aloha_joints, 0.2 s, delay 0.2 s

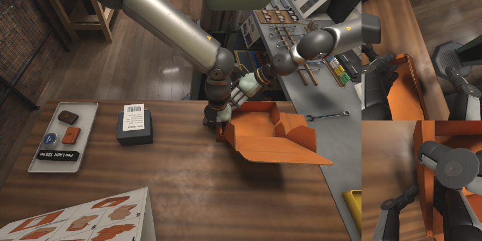R joints 96 29 -121 104 -51 0 78, 495 -96 24, 2 19 -98, 8 98 19, 6, tips 0 -13 144, 23 11 145, 0 11 145, -23 10 146. L joints 80 31 -100 115 -50 0 143, 381 -44 70, -15 -51 -84, -90 43 -10, 100, tips 0 60 145, 23 -60 146, 0 -58 147, -23 -58 147. Torso joints 785. Base. Camera 814 -270 612, -52 4 -86, 6 100 2
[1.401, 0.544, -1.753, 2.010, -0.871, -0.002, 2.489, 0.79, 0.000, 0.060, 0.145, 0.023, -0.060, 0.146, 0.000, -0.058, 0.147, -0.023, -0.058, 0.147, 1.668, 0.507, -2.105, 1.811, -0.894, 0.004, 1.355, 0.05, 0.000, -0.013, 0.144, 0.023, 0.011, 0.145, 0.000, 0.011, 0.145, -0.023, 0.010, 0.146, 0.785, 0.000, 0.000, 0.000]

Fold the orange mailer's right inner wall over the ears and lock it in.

[1.395, 0.532, -1.767, 1.977, -0.899, 0.017, 2.509, 0.80, 0.000, 0.060, 0.145, 0.023, -0.045, 0.149, 0.000, -0.058, 0.147, -0.023, -0.059, 0.147, 1.666, 0.503, -2.107, 1.803, -0.898, 0.008, 1.353, 0.00, 0.000, -0.011, 0.143, 0.023, 0.008, 0.144, 0.000, 0.008, 0.145, -0.023, 0.008, 0.145, 0.784, 0.000, 0.000, 0.000]
